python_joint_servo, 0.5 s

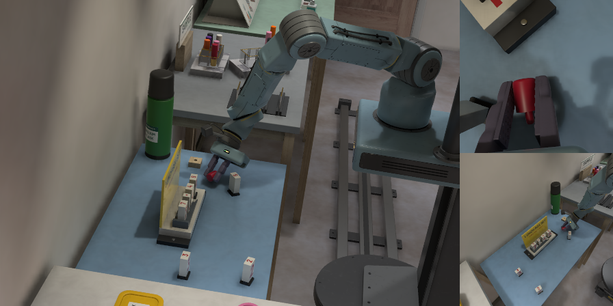R joints -42 69 -31 110 -29 -73 -129, 554 268 32, 33 63 -70, 88 -47 0, 21. Torso joints 527. Camera 280 2031 1053, 11 -87 -47, -98 -18 9
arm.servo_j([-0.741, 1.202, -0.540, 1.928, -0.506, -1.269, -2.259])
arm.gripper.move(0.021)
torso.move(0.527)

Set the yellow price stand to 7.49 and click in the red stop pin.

arm.servo_j([-0.838, 1.137, -0.553, 1.896, -0.719, -1.299, -2.254])
arm.gripper.move(0.012)
